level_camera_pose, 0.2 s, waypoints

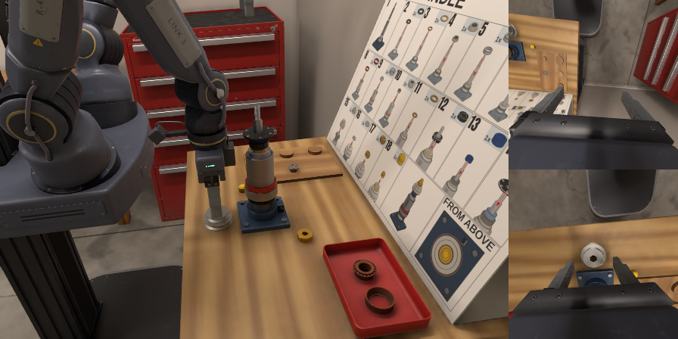R -98 423 599, 0 100 0, -13 0 99, 74. L -27 140 1022, 0 100 0, -14 0 99, 110. Base. Camera 481, -3 52 86, 100 5 0
R476606400500600500487500599074 L493535506500600500486500599110 B500500500

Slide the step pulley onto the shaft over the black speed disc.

R476607400 L493535505
